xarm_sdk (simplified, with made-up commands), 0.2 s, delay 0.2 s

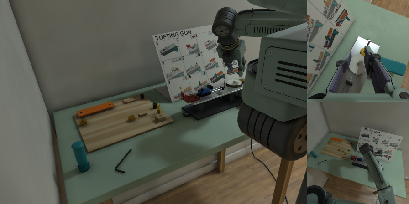R 581 -358 132, 16 -55 -82, -96 -29 0, 32. Base. Camera 58 382 457, 75 -48 -46, -58 -81 -9
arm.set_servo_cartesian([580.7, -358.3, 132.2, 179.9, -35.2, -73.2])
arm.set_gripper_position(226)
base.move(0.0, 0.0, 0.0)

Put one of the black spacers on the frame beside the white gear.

arm.set_servo_cartesian([622.1, -279.4, 146.5, 179.8, -36.0, -43.0])
arm.set_gripper_position(197)
